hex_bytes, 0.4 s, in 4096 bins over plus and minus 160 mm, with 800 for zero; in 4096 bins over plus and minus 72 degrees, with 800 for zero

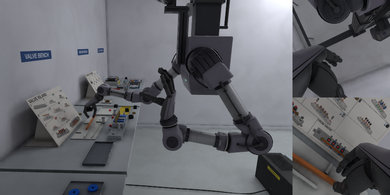R -390 488 1404, 0 100 0, -100 0 -3, 20, tips 15 29 124, 22 64 126, 5 64 125, -11 40 66, -27 37 59. L 22 131 752, -76 -62 20, -60 78 15, 96, tips 15 12 123, 26 -105 124, 5 -106 125, -16 -106 122, -40 -102 103. Base. Camera 545, 0 24 97, 100 -1 0

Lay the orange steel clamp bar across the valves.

802805983800800800CAC800800800800800800800800800800800800800800800800800800800800800000800800800800800800800800800800800800800800800800800800
